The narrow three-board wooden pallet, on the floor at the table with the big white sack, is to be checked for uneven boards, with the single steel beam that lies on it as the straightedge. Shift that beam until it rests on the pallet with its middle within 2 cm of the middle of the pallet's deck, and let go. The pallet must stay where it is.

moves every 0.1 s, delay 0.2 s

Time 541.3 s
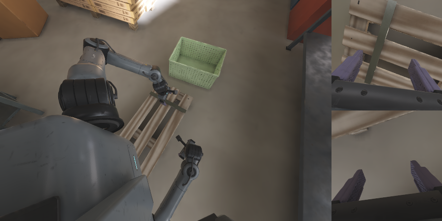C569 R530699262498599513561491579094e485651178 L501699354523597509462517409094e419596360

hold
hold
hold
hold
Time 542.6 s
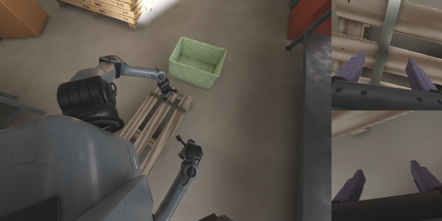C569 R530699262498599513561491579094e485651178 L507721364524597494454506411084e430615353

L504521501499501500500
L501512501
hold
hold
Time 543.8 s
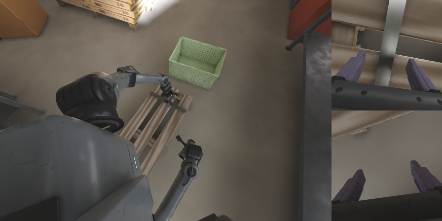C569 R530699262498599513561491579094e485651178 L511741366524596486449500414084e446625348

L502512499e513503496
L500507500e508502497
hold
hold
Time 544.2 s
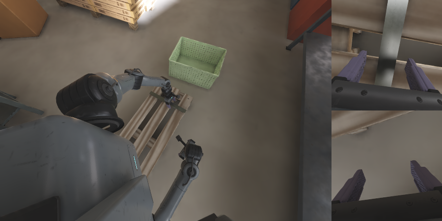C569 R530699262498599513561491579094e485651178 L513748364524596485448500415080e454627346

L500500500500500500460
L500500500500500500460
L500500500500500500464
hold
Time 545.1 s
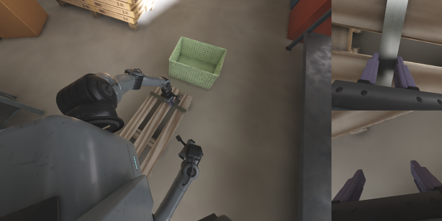C569 R530699262498599513561491579094e485651178 L513749365524596485448500414034e454627346

L500487501
L500495500
hold
hold
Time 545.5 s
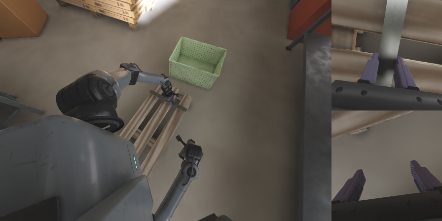C569 R530699262498599513561491579094e485651178 L513741365524596485448500414034e449622350

hold
hold
hold
L500500502
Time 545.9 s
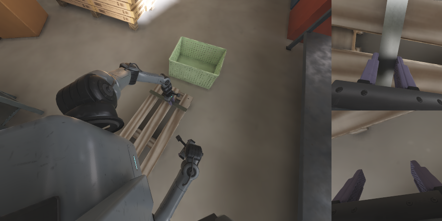C569 R530699262498599513561491579094e485651178 L513741364524596485448500414034e449622351

hold
hold
hold
hold
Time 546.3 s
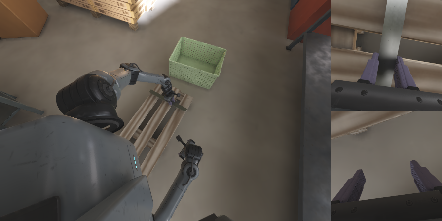C569 R530699262498599513561491579094e485651178 L513741365524596485448500415034e449622351

L494498491
L488497480
L481497470
L477497463
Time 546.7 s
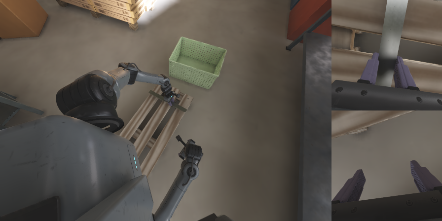C569 R530699262498599513561491579094e485651178 L512741363524596485448500414034e447621351

L475497457
L475497455
L474497454
L474498454
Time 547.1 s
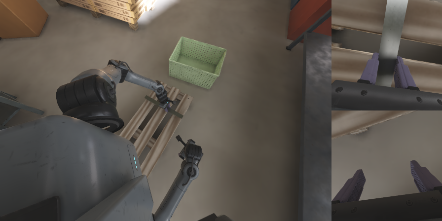C569 R530699262498599513561491579094e485651178 L501740345524596485448500414034e435618352

L474499454
L473499455
L473499455
L473499454500499500500
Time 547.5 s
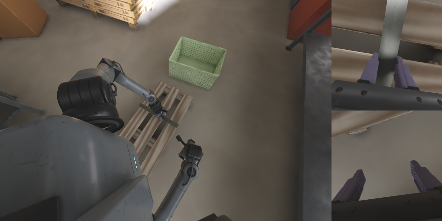C569 R530699262498599513561491579094e485651178 L490739325524596485448500414034e425616351

L474500454e482505487
L473500454
L473501454
L474502455
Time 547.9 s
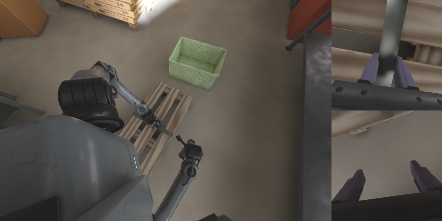C569 R530699262498599513561491579094e485651178 L479739307524596486449500414034e418617347

L476504458
L479506463
L484511473
L490516483
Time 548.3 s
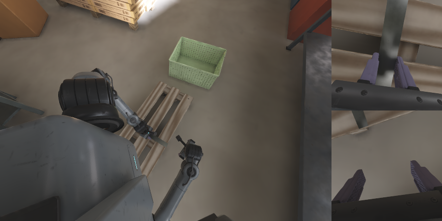C569 R530699262498599513561491579094e485651178 L467740286524596486449500414034e412621340

L496516492
L499513498
L500509501
L500506501
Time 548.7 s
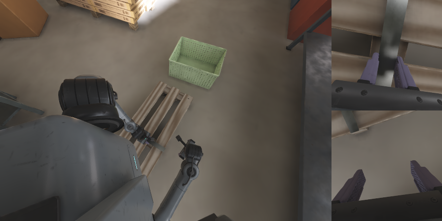C569 R530699262498599513561491579094e485651178 L463746279525596485449500414034e410626333

L500503501
hold
hold
hold
L500500500
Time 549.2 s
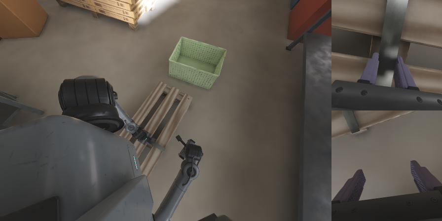C569 R530699262498599513561491579094e485651178 L463749279524596485449500414034e411628332

hold
hold
hold
L500500500500500500513
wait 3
L500499500500500500525
L498494501
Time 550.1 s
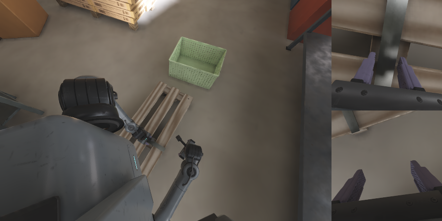C569 R530699262498599513561491579094e485651178 L463749279524596485449500414047e411627332

L495486503500500500533
L492473505
L490460507
L488455508
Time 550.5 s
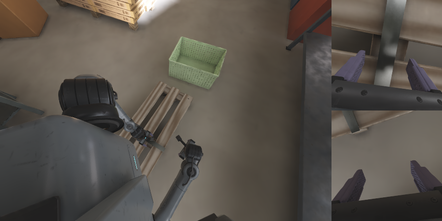C569 R530699262498599513561491579094e485651178 L462744280524596485449500414093e410625334

L488454507
L490460505
L493469504
L496482502
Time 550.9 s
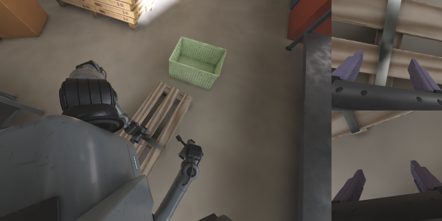C569 R530699262498599513561491579094e485651178 L457725283524596485449500414094e407612344

L499493500
hold
hold
hold
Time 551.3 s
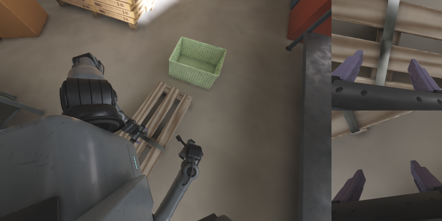C569 R530699262498599513561491579094e485651178 L455718284524596485449500414094e407605349

hold
hold
hold
hold
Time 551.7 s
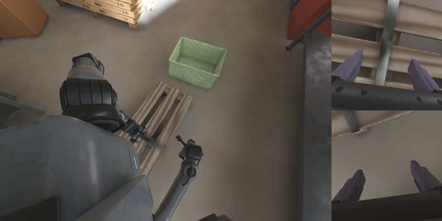C569 R530699262498599513561491579094e485651178 L455718284524596485449500414094e407605349

hold
hold
hold
hold
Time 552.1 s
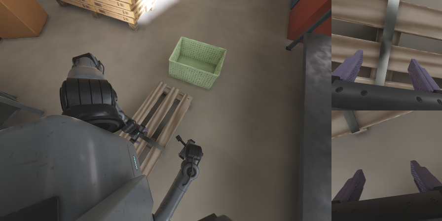C569 R530699262498599513561491579094e485651178 L455718284524596485449500414094e407605349

done
